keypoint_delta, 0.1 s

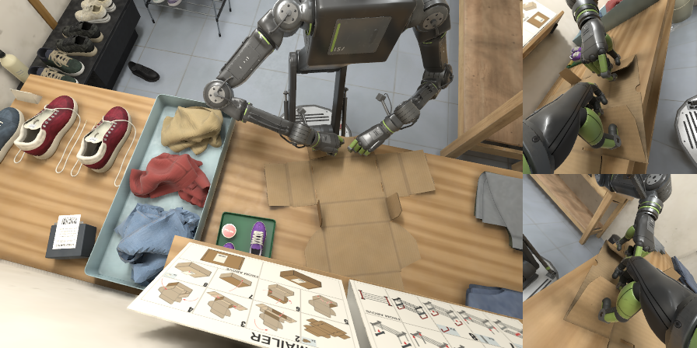R 245 1057 493, 14 99 1, 99 -14 9, 27, tips 16 18 106, 16 76 107, 6 44 74, -10 41 66, -21 39 60. L 365 1057 494, -11 99 -6, 87 12 48, 27, tips 16 -18 106, 16 -77 107, 6 -43 75, -10 -40 66, -22 -39 60. Base. Camera 1078, -1 94 34, 100 1 0

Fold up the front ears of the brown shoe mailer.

R502512501506499499497500499t500500500i500500500m500500500r500500500l500500500 L498512500496499497504500501t500500500i500500500m500500500r500500500l500501500 B500500500
